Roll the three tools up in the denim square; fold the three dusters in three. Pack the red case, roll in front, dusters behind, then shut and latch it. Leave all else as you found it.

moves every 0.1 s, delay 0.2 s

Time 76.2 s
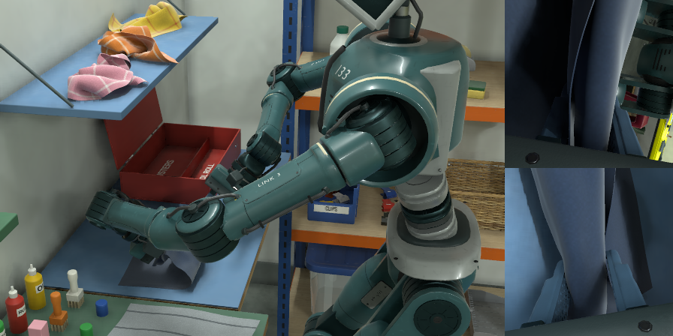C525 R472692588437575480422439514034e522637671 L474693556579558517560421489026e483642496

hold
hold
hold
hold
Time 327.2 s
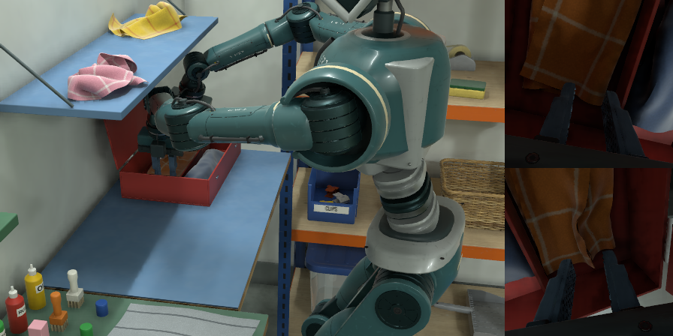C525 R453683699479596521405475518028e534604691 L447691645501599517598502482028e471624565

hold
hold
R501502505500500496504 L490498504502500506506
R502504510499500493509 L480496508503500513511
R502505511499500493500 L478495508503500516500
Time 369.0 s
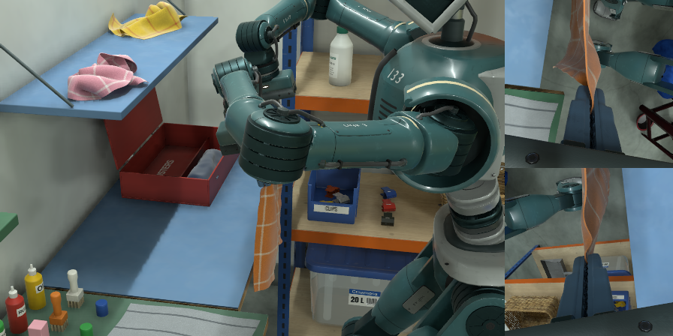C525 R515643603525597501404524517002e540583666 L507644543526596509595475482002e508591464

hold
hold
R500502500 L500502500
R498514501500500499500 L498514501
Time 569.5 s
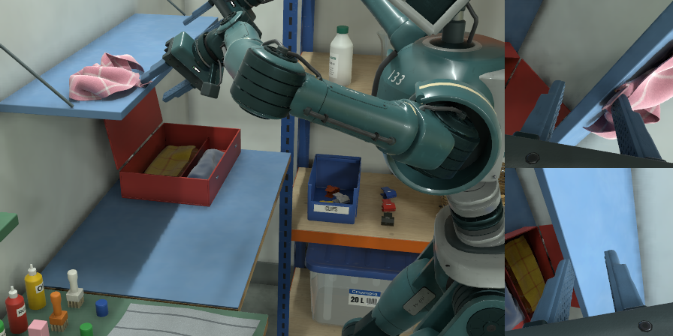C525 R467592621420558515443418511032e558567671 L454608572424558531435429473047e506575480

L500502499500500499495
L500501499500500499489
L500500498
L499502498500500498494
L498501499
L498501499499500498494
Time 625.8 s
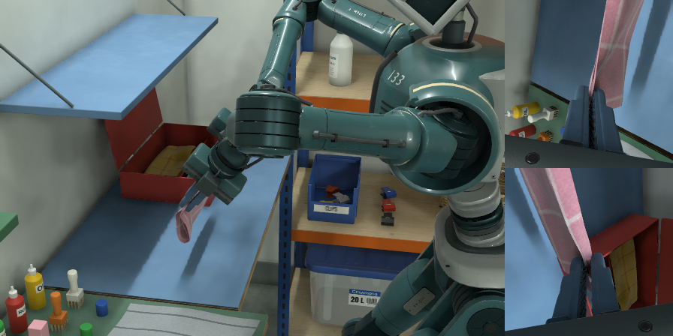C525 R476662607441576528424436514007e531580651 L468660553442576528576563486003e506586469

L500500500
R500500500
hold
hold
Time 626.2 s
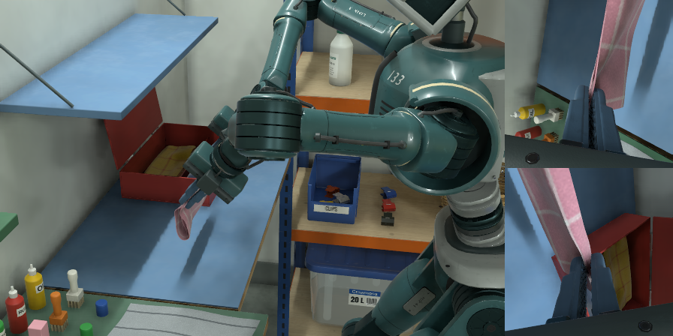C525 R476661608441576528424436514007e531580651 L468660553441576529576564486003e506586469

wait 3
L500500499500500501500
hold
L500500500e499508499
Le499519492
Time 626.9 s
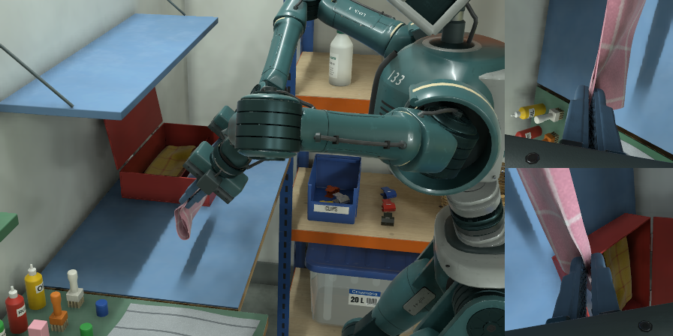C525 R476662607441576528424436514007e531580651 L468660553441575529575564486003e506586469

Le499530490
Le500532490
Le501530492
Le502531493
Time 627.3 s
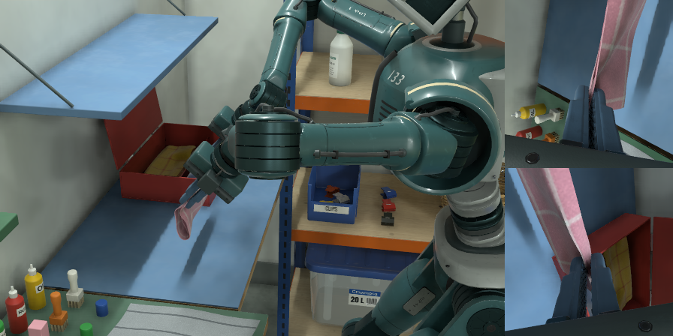C525 R476662607441576528424436514007e531580651 L468660553441575529575564486003e506594466

Re500501500 Le502531495
Le503530497
Le504529497
Le504529500
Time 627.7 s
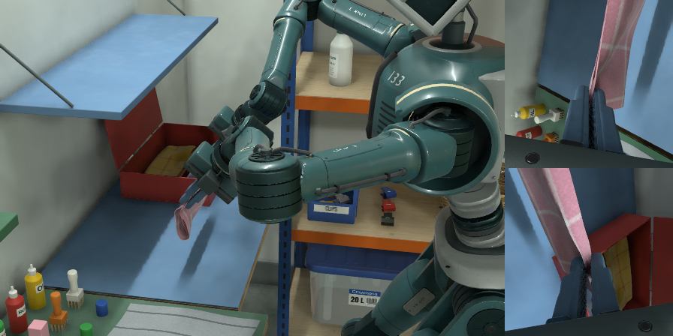C525 R476662607441576528424436514007e531580651 L468660553441576529575564486003e506607463

Le503521501
hold
hold
hold
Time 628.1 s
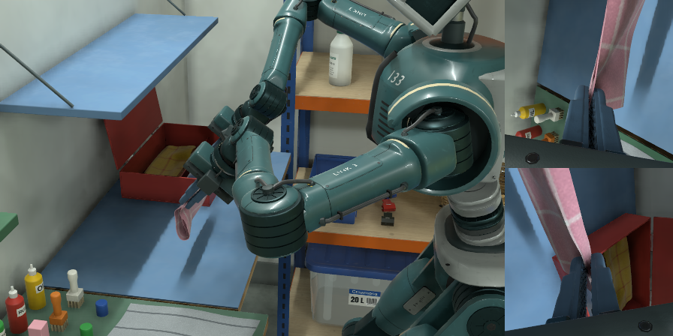C525 R476662607441576528424436514007e531580651 L468660553441576529575564486003e508619462

B502500499
B510498490
B524495475
B538492460
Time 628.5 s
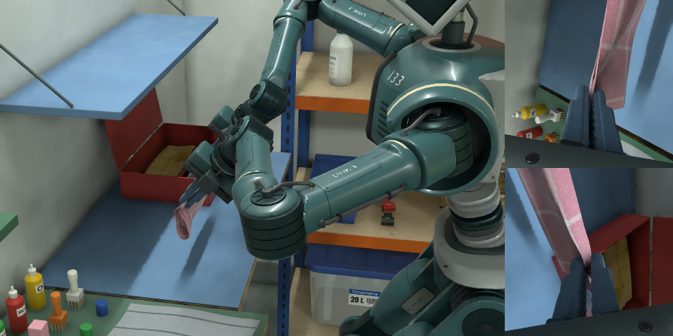C525 R475661608441576528425436514007e531580651 L468660553441575529575564486003e508619462

B547490451
B550490448
B546491452
B535493464
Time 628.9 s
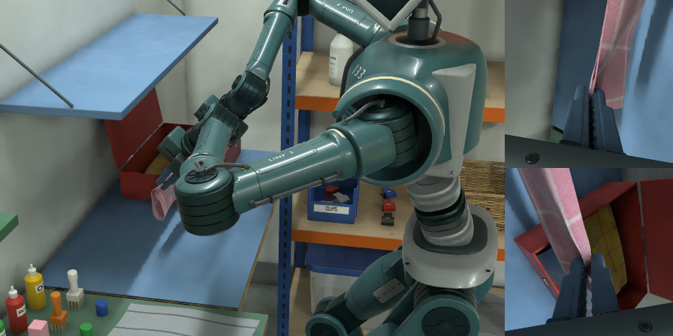C525 R467662630445576536427436524007e528580664 L452660577445575536573564476003e484619478

B519496480
hold
R502498498
hold
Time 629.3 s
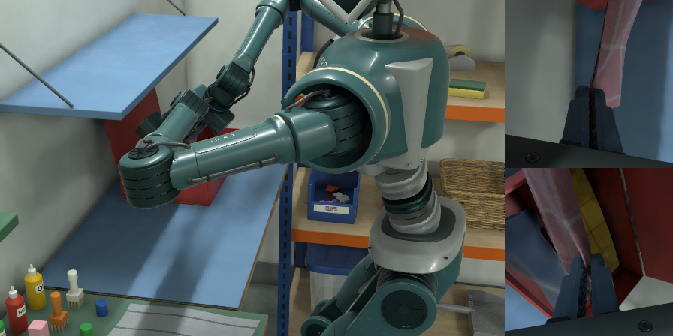C525 R461662647449576540429436531007e525580677 L442660596449576541571564469003e461619498

hold
hold
hold
hold
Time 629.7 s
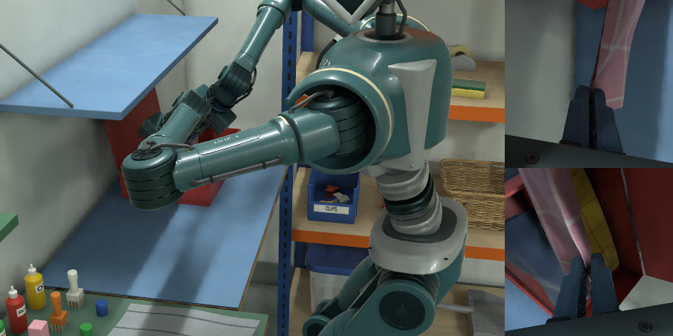C525 R462662646449576540429436530007e526580677 L443660595449575541570564470003e462619497

hold
hold
hold
hold
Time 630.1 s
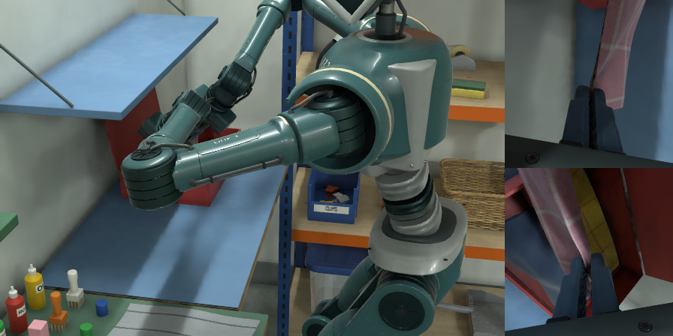C525 R462662646449576540429436530007e526580677 L443660595449575541570564470003e462619497

hold
hold
hold
hold
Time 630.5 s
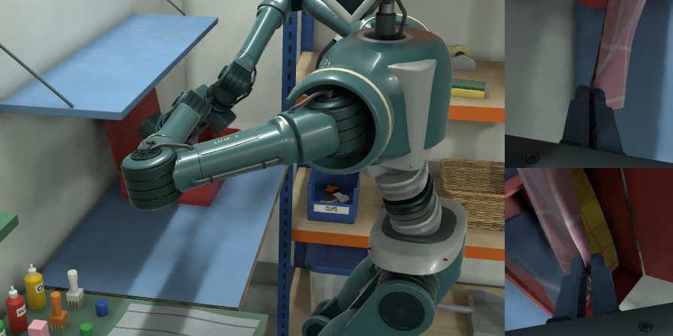C525 R462662646449576540429436530007e526580677 L443660595449575541570564470003e462619497

hold
R500500501 L500500501
R497500509500499500500 L501500508500499500500
R495500517501498501500 L501500515500497501500
R494500521501498501500 L501500519500497501500
R493500521501498501500e512507515 L501500519500497501500
R493500521501498501500e513512517 L500499519500497501500
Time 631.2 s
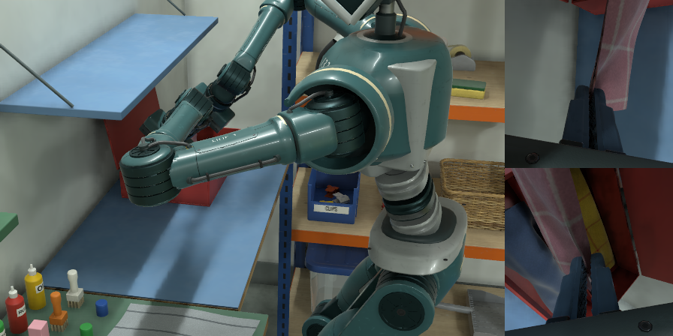C525 R461662651447575540429435528007e528580679 L443660599447575540571565472003e461620502

R494500521501498500500e512509514 L500500519500497501500
R494500520501497500500 L499500519501497501500
R494500520501497501500e512508512 L499499520501497501500
R494501521e513513514 L500500520500497501500
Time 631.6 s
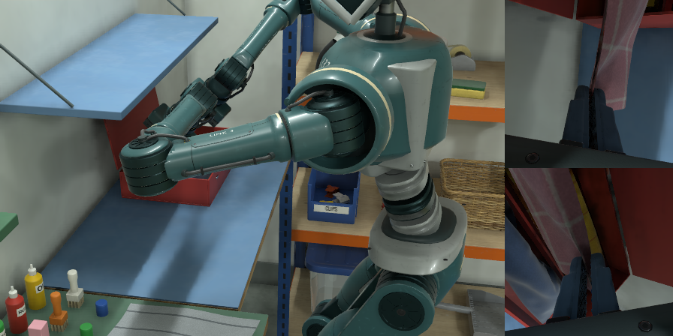C525 R458662661446574539429435525007e533584685 L443660608445574538571566475003e459621512

R493501522500498501500 L500500521500498501500
R493501522501497501500 L499500521500498501500
R494500522 L499500520501497501500
R494501523501498500500 L499500522501497501500
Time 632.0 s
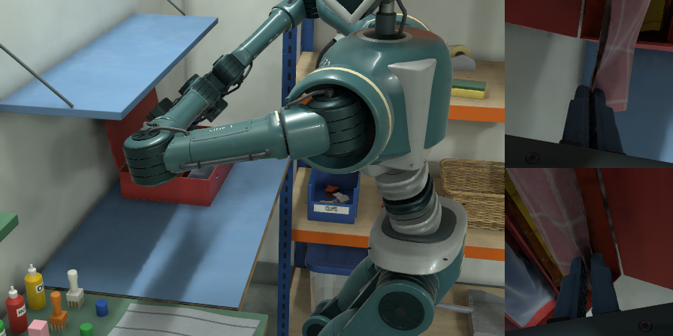C525 R454662671443573538428433521007e539588691 L443660618442573535571567478003e458622525

R494502525e509508507 L499501524500498501500
R495503527500498499500e512511509 L499501527500498502500
R496504528500498498500e511510508 L499502528501498502500
R495504528e507506505 L498502528501498502500
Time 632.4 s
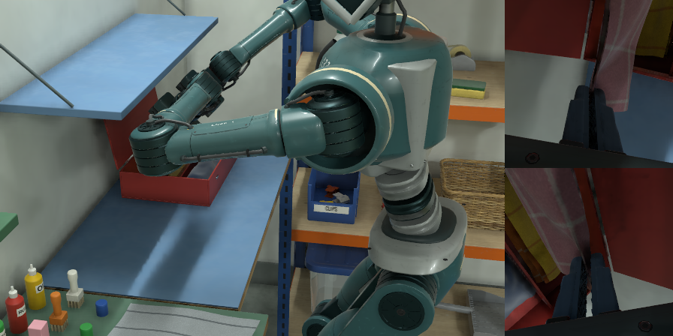C525 R452663681443573537427434519007e542590693 L442660627440573533571568481003e459622534

R495505527501498499500 L497503527501498502500
R494505525501498499500 L497504524501498502500
R494506522500498499500e501508502 L496504521501498502500
R492506517500498499500e500512502 L494505516500498502500
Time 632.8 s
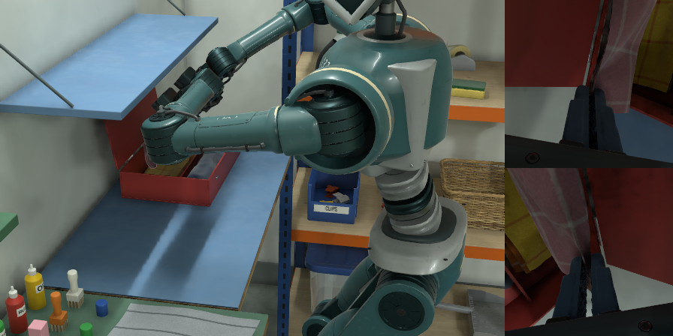C525 R450665693443574536425435516007e545593696 L441661639437570532570570485003e462622546

R491507512500499499500e494511499 L492505511500498502500
R488507507501499500500e492508497 L490507507
R486507504501500502500e489506495 L488509504
R485509503e488507494 L487511503
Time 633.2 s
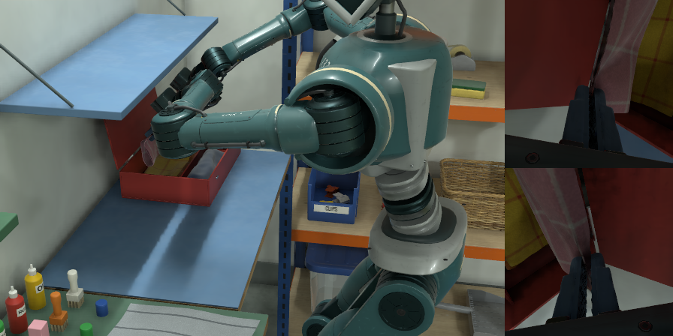C525 R445668700444575535424437514007e544598696 L437664646434569530568572487003e466623555

R485510503500500502500 L486513503
R488511503500500503500 L487515502e501499503
R491513502501500503500 L490516502e501497504
R495516501 L493517501500500498500e502501504
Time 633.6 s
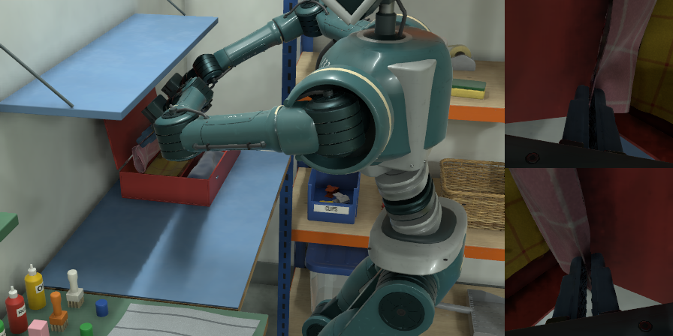C525 R440672701442573535426435514007e539600694 L432669647434569530568572487003e467625556

R498516501 L497518501500500497500e503505503
R499510500 L499512500500500498500
R500504500
hold
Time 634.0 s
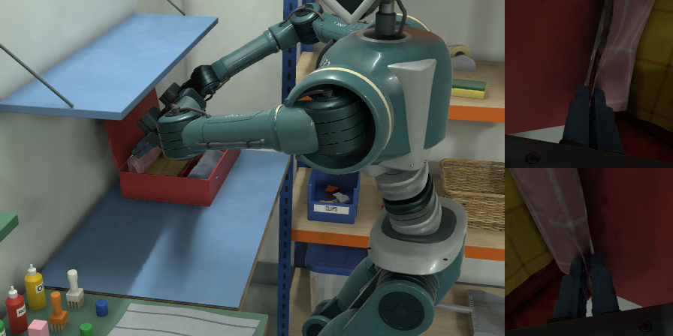C525 R438679702441572536427433514007e537605692 L429677648436570530570570487003e468625557

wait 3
R500499499
L500499499
hold
hold
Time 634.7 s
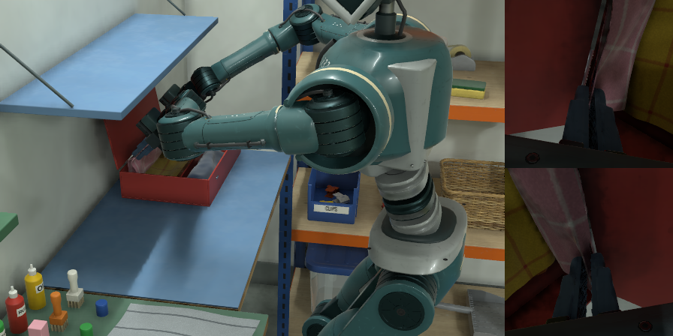C525 R438679702441572536427433513007e536605692 L429677648436571530571570487003e468626557

hold
R504500499499499500500 L504501499500500499500
R508500498 L508502498500500498500
R510502498499499499500 L510503497499499497500
R509504497498499498500 L510504497498499497500
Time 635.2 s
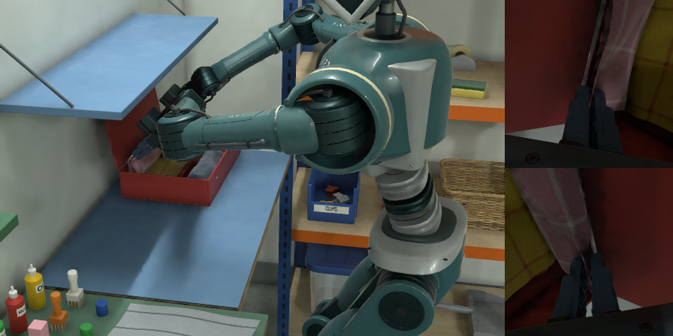C525 R438679701440572535427433513007e537605692 L430677647436571530571569487003e468626557

R508507498498499498500 L510506498497499497500
R509508498499499498500 L510508498497498497500
R510509498498499495500 L511508498497498495500
R510508497497499493500 L512508497497498492500
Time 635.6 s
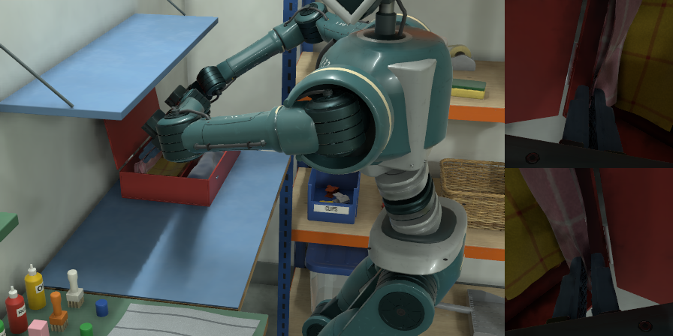C525 R442680700441574533425435514007e540605694 L434679646439575527574566486003e468626557

R509507497497498492500 L512508497497499491500
R509508498496498491500 L511509497497499491500
R508508499497499492500 L510509498497499492500
R507508498498500493500 L509509499498500492500
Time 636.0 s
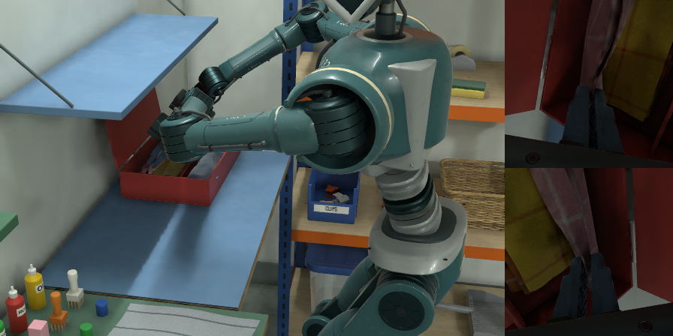C525 R447684699448581529419443515007e540604694 L439682645447582522581557485003e469627558

R507509499498500493500 L507510498498500492500
R505509499498500494500 L506510498498500493500
R503506499498499496500 L504506500499500496500
L501502500500500498500
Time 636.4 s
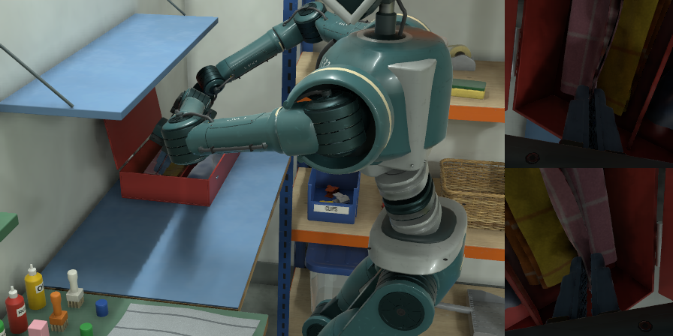C525 R450688699459588524413454516007e538605693 L444687644458589518588545484003e470629560

R500500500500500500500
hold
R500500500
hold
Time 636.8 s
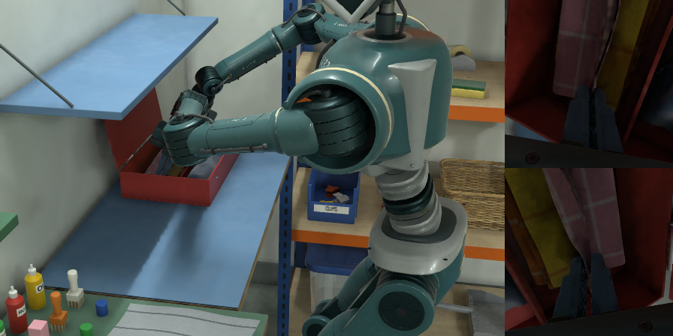C525 R451689699460589523412456516007e538605693 L444688644461590518589542483003e470629560

R501500500
R503503499 L502503499500500499500
R505506499500500499500 L504507499500500498500
R505507499 L504509499499500498500
R505506500500500499500 L504507499499500498500
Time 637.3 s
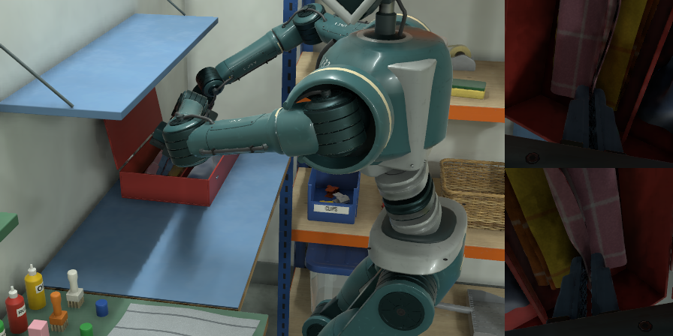C525 R452690698460589523411456516007e539605693 L445689644462591518590541483003e470630559

L503504500
R501501500
hold
hold
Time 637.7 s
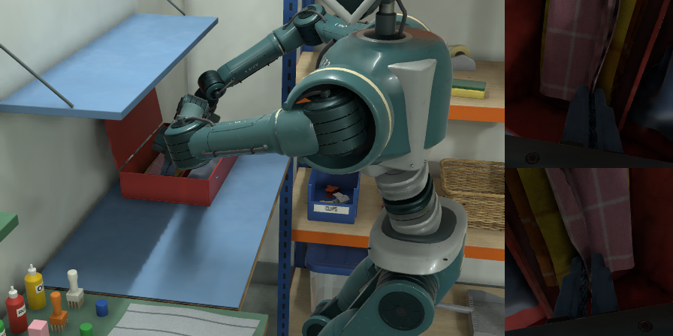C525 R453692698461589523411457516007e539606694 L446692643464592517591539483003e471631560

L499499500
R499500500
R499499500
R500499500500500500513 L500499500500500500516
R502496499 L501497500
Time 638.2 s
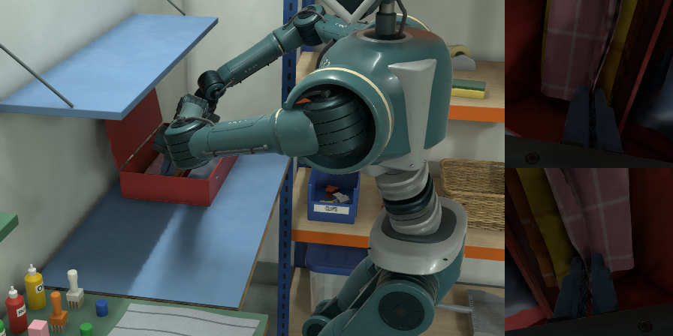C525 R453692698461589523411457516007e539606694 L446692644464592517591539483003e471631560

R504494499500500501513 L503494499500500501500
R506490498 L505491498
R508488497500500501500e508489504 L506488498
R509487496500500502500 L506487498
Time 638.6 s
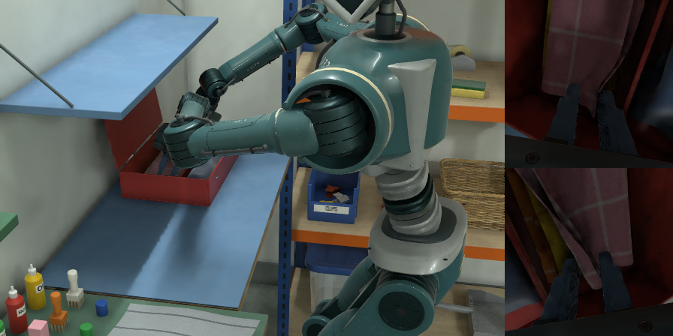C525 R454690698461589523411457516021e540605694 L447690643463591517590540483019e471630559

R508486496501500502500 L506487498501500501500
R506486497 L505487498501500502500
R505487497501501501500 L503488497500500502500
R504488496 L502488497500500502500
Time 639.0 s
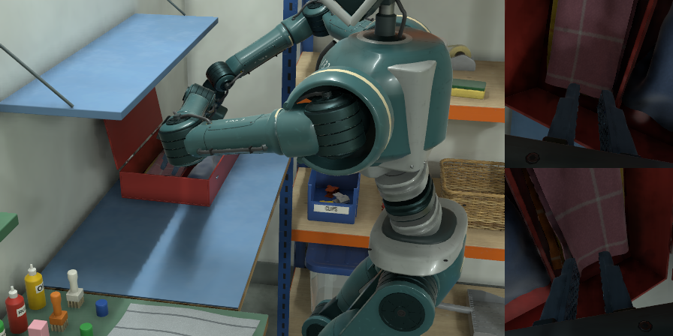C525 R458684696459588524412454516021e545601697 L450684642462591518590541483019e469629558

R503487496501500501500 L501487497500500502500
R502486496501500502500 L501486497500500502500
R502487496 L501487497500500502500
R501492497 L500493498
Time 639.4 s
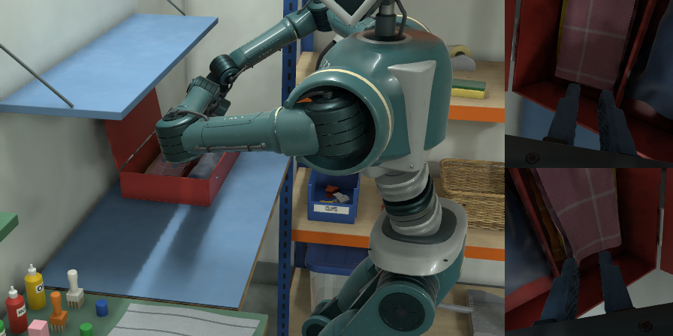C525 R460678695457587525413453516021e548598698 L450678641459589518588544483019e467626556

hold
L500500500
hold
hold
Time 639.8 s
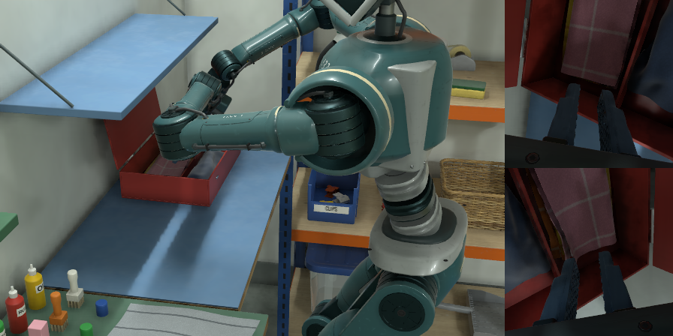C525 R460675694456586526414452516021e549597698 L450676640458589518588545483019e466624555

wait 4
R510499484499500498500 L496494489506499503503
R521498468497499496500 L493489477512499507506
R524497464497499496500 L492487471514499508500
R523498466496499495500e502494500 L492487473513499507503
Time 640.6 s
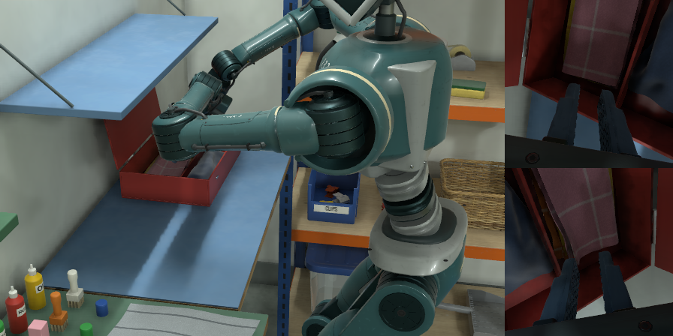C525 R462676691458587525413453516021e550596698 L450674639456587521587548486023e465624552

R523500469496499495500e502493500 L492488476513499507500
R523500471496499495500e502495500 L492488478513499508503
R523501474496499493500e500497499 L493488481513499508500
R522501476496499491500e499495499 L493487485513498507503
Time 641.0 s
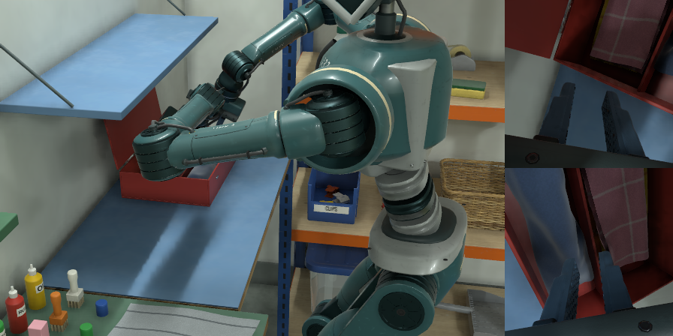C525 R472675676463591519410460517021e552594699 L446668627445575537580559498028e460625533

R523502478496499490500 L494488490513498507500
R522502480496499490500 L495488495513499507500e497487485
R522503479496499491500 L497490499513501501500e496481487
R523504479496500491500 L496490502513502494500e499491483
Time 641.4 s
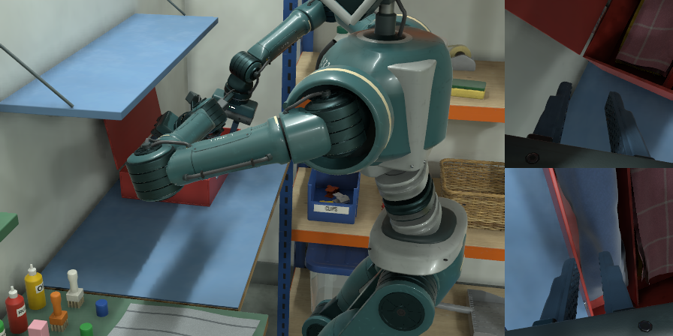C525 R482675665474596514406472518021e551592698 L443663620436559549573567513034e460628520

R525507479495500489500 L496492502513503490500
R526510478494500488500 L494492503513503490503
R527514478494500488500 L492492505514503490500
R526516479495500489500 L491491505514503490500
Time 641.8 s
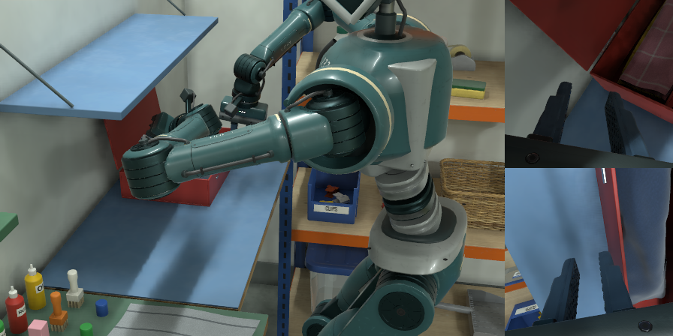C525 R494678655491599506402490518021e549593697 L441658620442551563578557526034e460624511

R516510487497499494500 L489491504513503490500
R505503496498500498500 L488491505513503490500
L487492506514503491500
R500500500500500500500 L485492506514503491503
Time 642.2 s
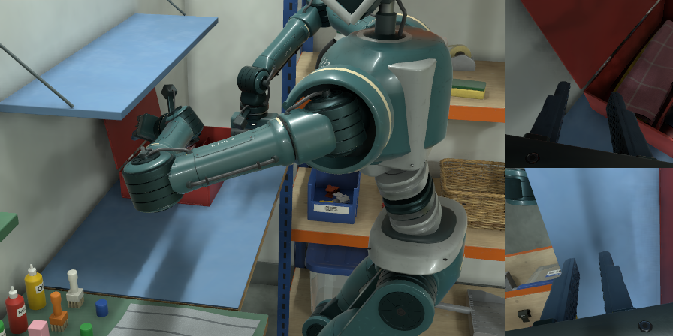C525 R503683648503600500402503518021e547595697 L438655622450545574585541532037e461626506

L483492506513503490500
L482491506514503490500
L482492507514502491500e503511501
L481492507513502491500e502510504
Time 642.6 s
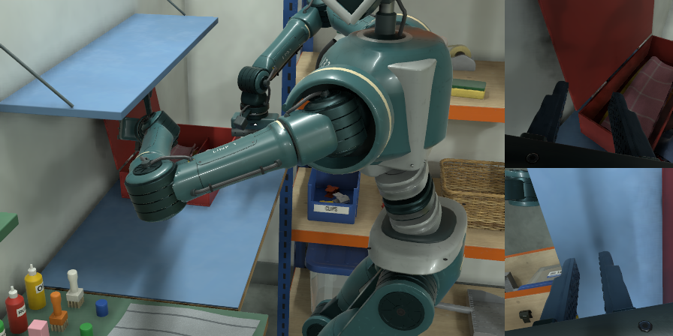C525 R503683647503600500402503518021e547595697 L431651625460535585591521535040e462628504

L480492508513503490500
L479492508514503490504
L478492509514503491500
L478493508513502491500
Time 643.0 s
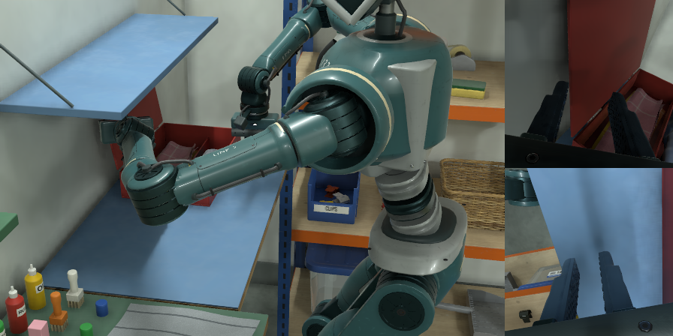C525 R503683648503600500402503518021e547595697 L422648628468522592594500533040e462629506

L486494504507501495500
hold
hold
L500501500500500500500
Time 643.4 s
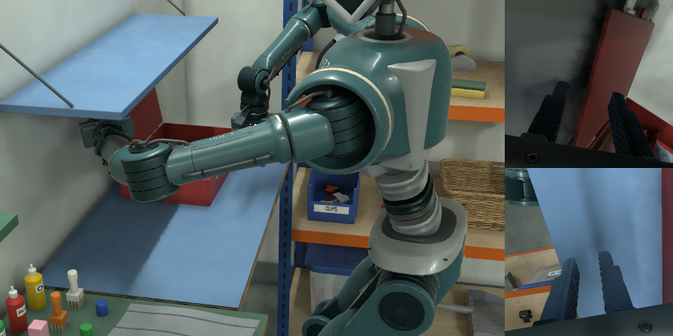C525 R503683648503600500402503518021e547595697 L414645631472509596594483529043e459623512

hold
hold
hold
L502500508
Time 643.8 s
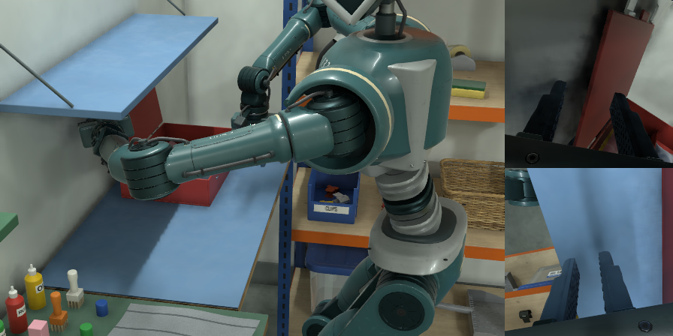C525 R503683648503600500402503518021e547595697 L414645631472509596594483529044e459622512

L503500515500501500500
L503500518501502500500
L503500518
L503500517500501500500
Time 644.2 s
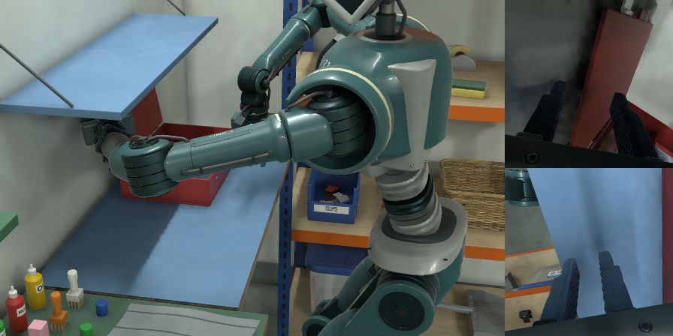C525 R503683648503600500402503518021e547595697 L415645635474508596595483528044e459623514

L502500515500501500500
L501500510500501500500
hold
hold
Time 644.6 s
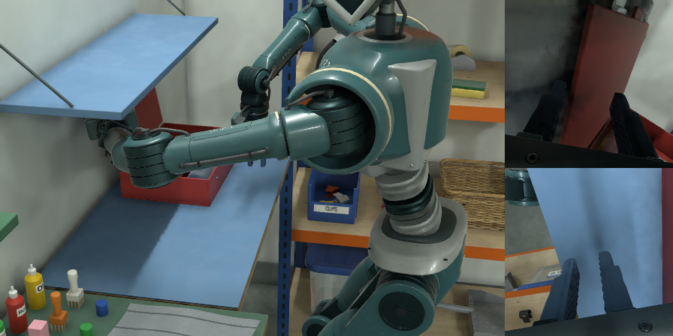C525 R503683648503600500402503518021e547595697 L416645642475508597595483526044e458622522

hold
hold
L506498498501503505494
L512496496503507510488
L514496496504509512500
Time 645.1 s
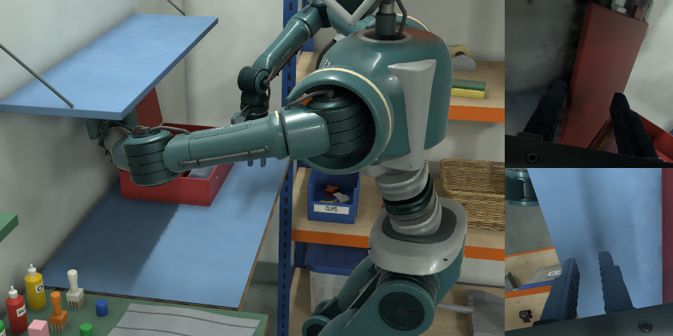C525 R503683648503600500402503518021e547595697 L416645643476508597595483525044e458622523

L514496497503508512496
L514498496502508512500
L514498496502508512496
L514499496501508511500
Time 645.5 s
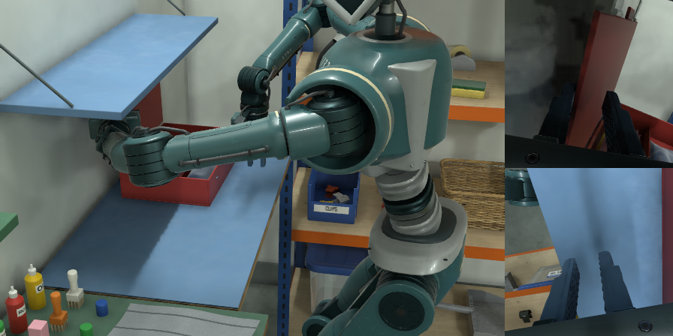C525 R503683648503600500402503518021e547595697 L421643641486501599599498514029e458621521

L514499496501507511496
L514499496501507511500
L514500496501507511500
L515500496501506511500
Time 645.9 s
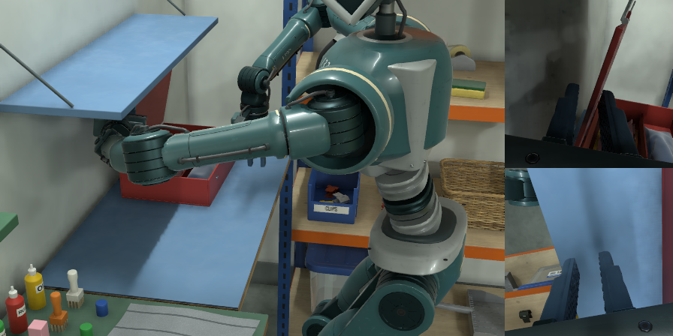C525 R503683648503600500402503518021e547595697 L427643639498497600599516503021e458620519

L515501496501505511500e499496498
L516502496501505511500e499494498
L516503496501504512497e499495498
L516504496501504512500
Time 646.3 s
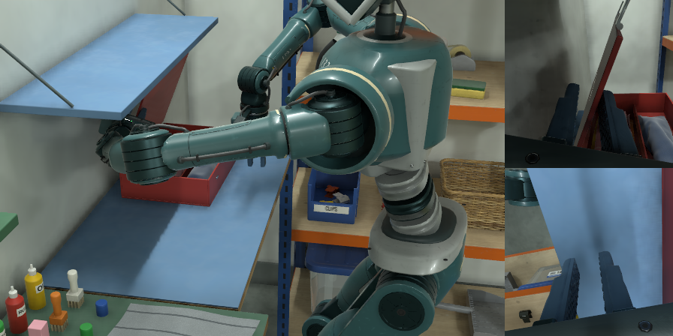C525 R503683648503600500402503518021e547595697 L434643638508497600594533494021e458619518

L515504496501504511500
L515505496500503510500
L514505497501502510500e500498496
L513505497502502510500
